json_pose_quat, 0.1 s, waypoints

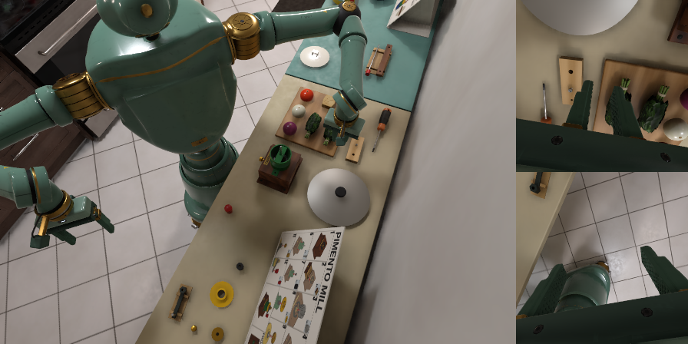R 391 -350 239, 24 -3 -97, -14 -99 0, 90. L 385 427 130, 0 9 -100, -81 -58 -5, 23. Base. Camera 746 4 940, -41 14 -90, 42 91 -5
{"right": {"position": [0.391, -0.350, 0.239], "rotation": [0.008, 0.990, -0.069, 0.119], "gripper": 0.090}, "left": {"position": [0.385, 0.427, 0.130], "rotation": [0.042, -0.888, 0.458, 0.022], "gripper": 0.023}, "base": [0.000, 0.000, 0.000]}

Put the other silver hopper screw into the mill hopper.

{"right": {"position": [0.391, -0.350, 0.238], "gripper": 0.091}, "left": {"position": [0.386, 0.493, 0.097], "rotation": [0.060, -0.733, 0.675, 0.052]}, "base": [0.000, 0.000, -0.001]}
